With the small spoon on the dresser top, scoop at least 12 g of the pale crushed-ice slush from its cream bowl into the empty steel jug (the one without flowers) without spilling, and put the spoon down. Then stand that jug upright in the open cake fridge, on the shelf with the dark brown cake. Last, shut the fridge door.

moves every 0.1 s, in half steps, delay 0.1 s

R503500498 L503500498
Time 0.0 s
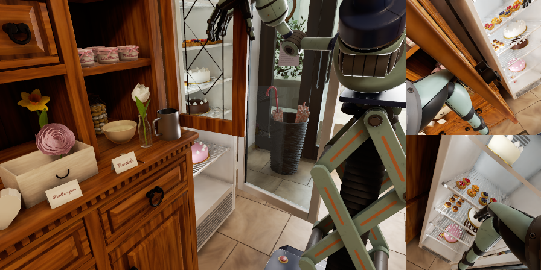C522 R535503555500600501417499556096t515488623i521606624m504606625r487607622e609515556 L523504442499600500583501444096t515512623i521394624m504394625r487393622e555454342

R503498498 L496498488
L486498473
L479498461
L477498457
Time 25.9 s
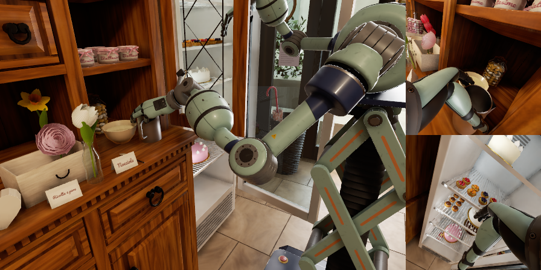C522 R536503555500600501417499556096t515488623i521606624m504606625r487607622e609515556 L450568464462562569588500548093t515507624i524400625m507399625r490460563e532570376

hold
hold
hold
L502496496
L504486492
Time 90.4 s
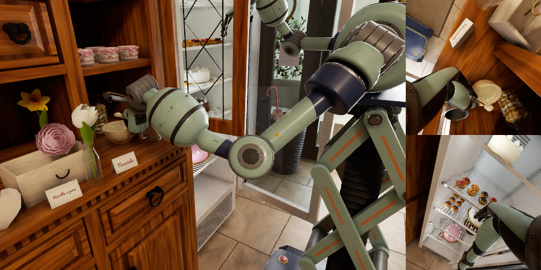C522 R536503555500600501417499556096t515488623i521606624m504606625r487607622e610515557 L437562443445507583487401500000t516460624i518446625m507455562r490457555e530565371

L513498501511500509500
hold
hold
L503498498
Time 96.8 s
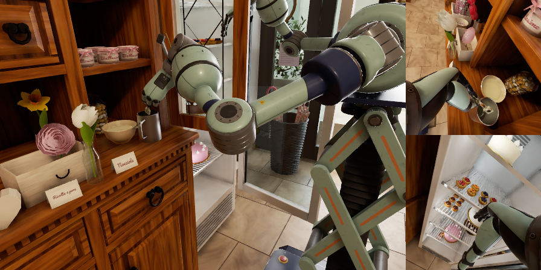C522 R536503555500600501417499556096t515488623i521606624m504606625r487607622e610515556 L456550450465563569551451571000t516459624i517445625m507455562r490457555e519544367

L501504492526484481500
L503506490525482480500
L503506490525482480500
L503506490525484480500e501510512
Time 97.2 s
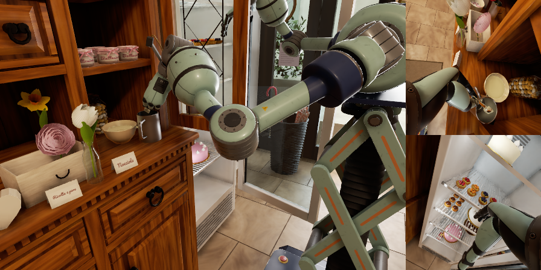C522 R536503555500600501417499556096t515488623i521606624m504606625r487607622e610515556 L456552449465555576533431565000t516459624i517445625m507455562r490457555e520548366

L504506492525484480500
L503504493525484480500
L505506494525484480500
L507506495527484479500
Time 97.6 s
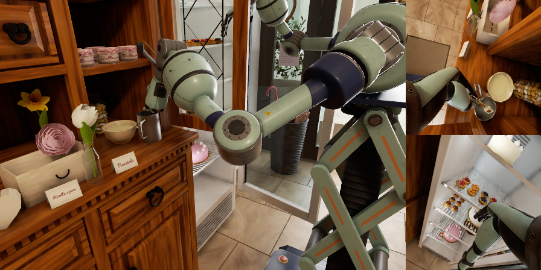C522 R536503555500600501417499556096t515488623i521606624m504606625r487607622e610515556 L456553447463545581513416553000t516459624i517445625m507455562r490457555e522550365

L504506495525482480500
L493506493525482480500
L477506492522482479500
L457504489521482478500t503488495i502514494
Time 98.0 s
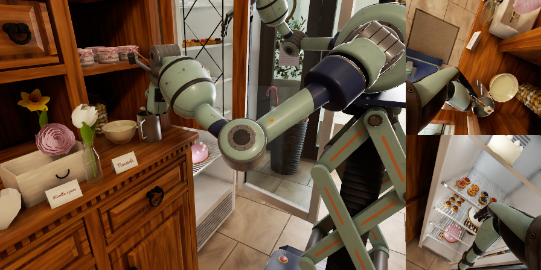C522 R536503555500600501417499556096t515488623i521606624m504606625r487607622e610515556 L454554447459536584493407536000t516459624i517445625m507455562r490457555e524555365

L444502486518480477500
L445502485505482479500
L455504485490486480500
L464504487480488480500
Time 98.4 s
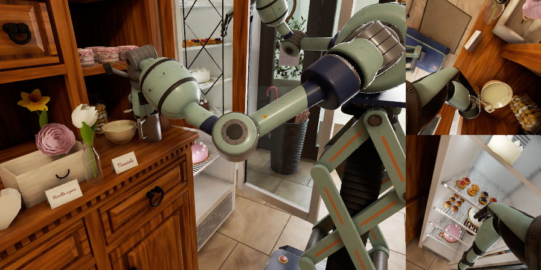C522 R536503555500600501417499556096t515488623i521606624m504606625r487607622e610515556 L442556444454537580473408527000t516460624i518446625m507455562r490457555e521553371

L471508487474490481500
L479522495473492483500
L488538504477496485500
L491544511482498488500
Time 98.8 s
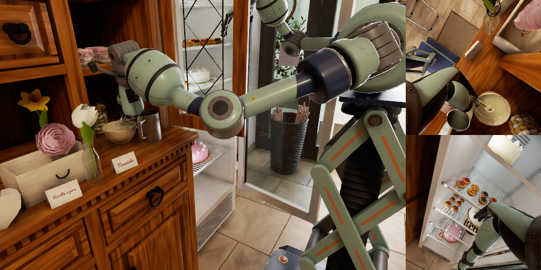C522 R536503555500600501417499556096t515488623i521606624m504606625r487607622e610515556 L435560442456558569458419541000t516460624i518446625m507455562r490457555e515543382

L493544515488498494500
L496536515495498496500
L498526511
L501512504503500505500
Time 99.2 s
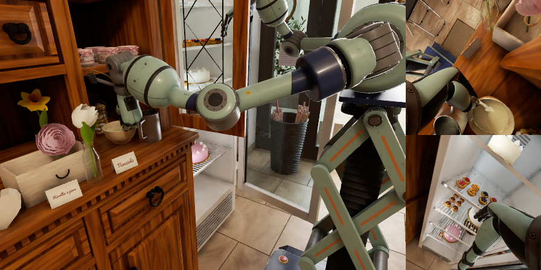C522 R536503555500600501417499556096t515488623i521606624m504606625r487607622e610515556 L433570446459565564453425546000t516460624i518446625m507455562r490457555e513541390

L506502498510500510500
L508498494520500515500
L509498491528500519500e516534467
L510500493530500521500
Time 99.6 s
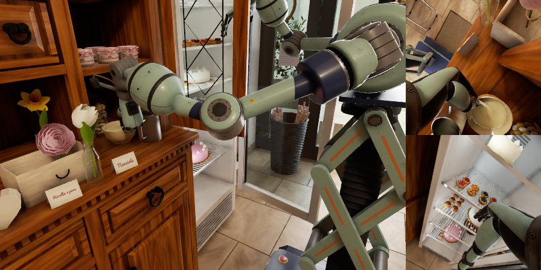C522 R536503555500600501417499556096t515488623i521606624m504606625r487607622e610515556 L433571446454554570460417538000t516460624i518446625m507455562r490457555e515546386

L510498493530500521500
L510494493531500522500
L510488490531500522500
L511484487527500517500
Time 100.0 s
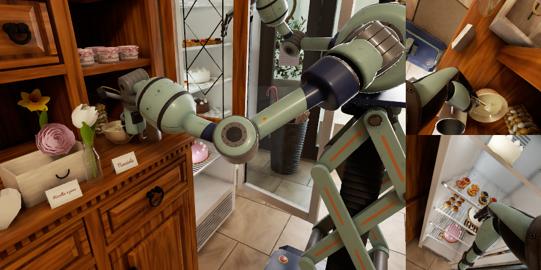C522 R536503555500600501417499556096t515488623i521606624m504606625r487607622e610515556 L434569445447529579475405518000t516460624i518446625m507455562r490457555e522556374

L509482489521500512500
L506484491510500507500
L504488495
L505490497
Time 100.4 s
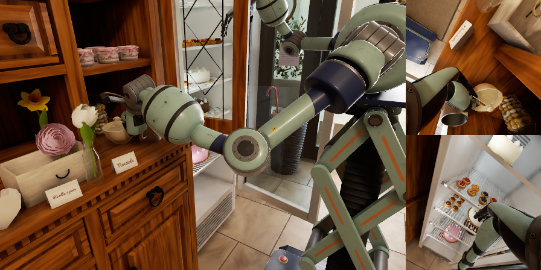C522 R536503555500600501417499556096t515488623i521606624m504606625r487607622e610515556 L435565443445515582483402507000t516460624i518446625m507455562r490457555e527561368

L505488497503500500500
L508488497504500502500
L510492497505500504500
L513494498510500507500
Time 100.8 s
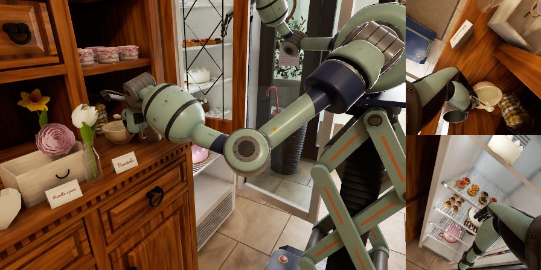C522 R536503555500600501417499556096t515488623i521606624m504606625r487607622e610515556 L436563443445513582484401505000t516460624i518446625m507455562r490457555e527561368

L517496500515500511500
L517500500516500508500
L514500500512500506500
L509498499506500505500
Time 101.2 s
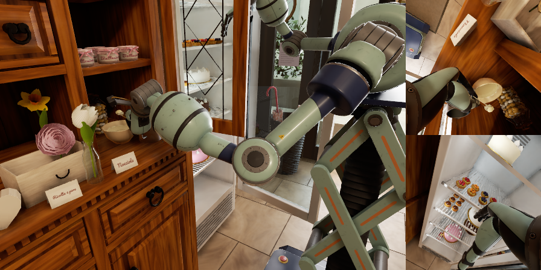C522 R536503555500600501417499556096t515488623i521606624m504606625r487607622e610515556 L438562443444502583490401495000t516460624i518446625m507455562r490457555e531565365

hold
hold
hold
hold
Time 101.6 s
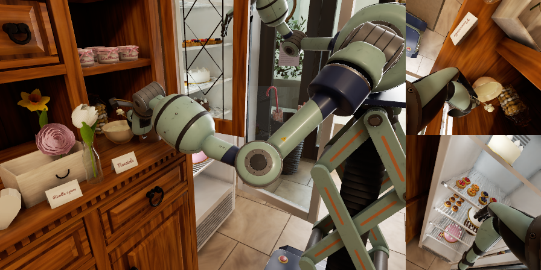C522 R536503555500600501417499556096t515488623i521606624m504606625r487607622e610515556 L439562444445500583492401494000t516460624i518446625m507455562r490457555e533566365

hold
L509496499
L517496500503502500500
L530496501503504500500
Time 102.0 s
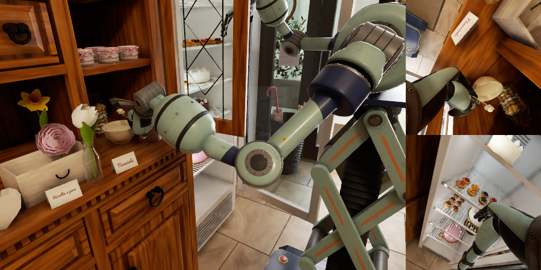C522 R536503555500600501417499556096t515488623i521606624m504606625r487607622e610515556 L440562444445499583492401494000t516460624i518446625m507455562r490457555e533567364

L543496501500508500500
L550496501500514500500
L553498502500518500500e503500493
L551498503500514500500
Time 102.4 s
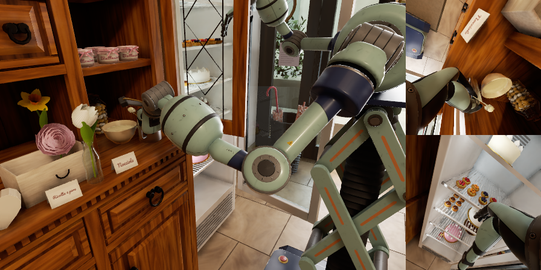C522 R536503555500600501417499556096t515488623i521606624m504606625r487607622e610515556 L449562445451499587491401494000t516460624i518446625m507455562r490457555e536568361

L545498505499508498500
L535498504499504498500
L526498501
hold
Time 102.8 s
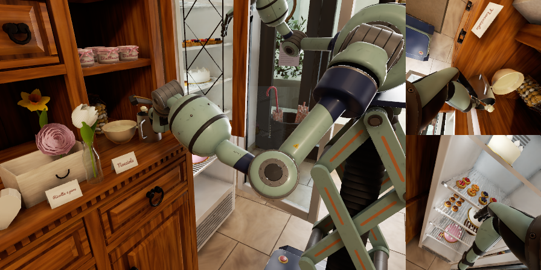C522 R536503555500600501417499556096t515488623i521606624m504606625r487607622e610515556 L458561446456500590490401495000t516460624i518446625m507455562r490457555e538569357

L506498498500502500500
hold
hold
hold
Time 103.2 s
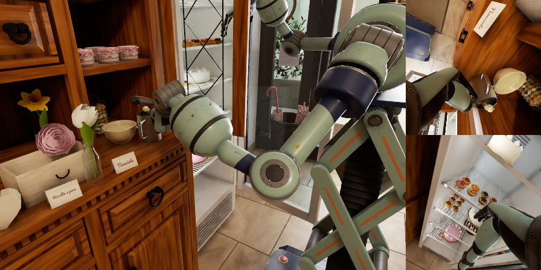C522 R536503555500600501417499556096t515488623i521606624m504606625r487607622e610515556 L458562446457500590490401496000t516460624i518446625m507455562r490457555e539569357

hold
hold
hold
L500490497490500503500
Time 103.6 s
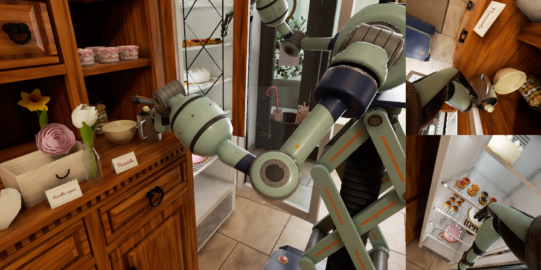C522 R536503555500600501417499556096t515488623i521606624m504606625r487607622e610515556 L458562446457500590490401496000t516460624i518446625m507455562r490457555e539569357

L500482497478502503500
L500478497471504504500t503486495i501512495
L502478499465504503500
L500474500463504504500
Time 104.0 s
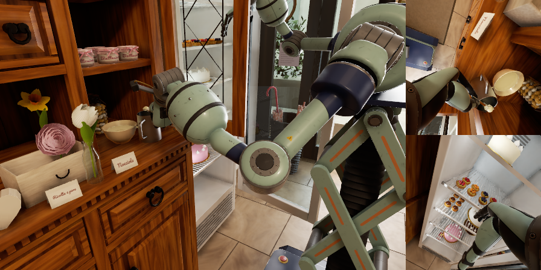C522 R536503555500600501417499556096t515488623i521606624m504606625r487607622e610515556 L458559446459515590492401514000t517460624i518446625m507455562r490457555e534564357

L498474501463504504500
L501474504463504504500
L502474506463504504500
L501478509466506504500
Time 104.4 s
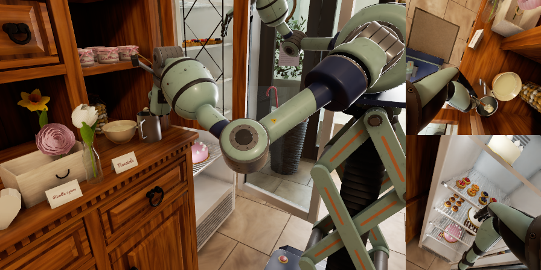C522 R536503555500600501417499556096t515488623i521606624m504606625r487607622e610515556 L458554447461539583496409541000t517460624i517446625m507455562r490457555e525554362

L501480509469508508500
L501486504473512514500
L500492500477516519500
L500494500479520522500
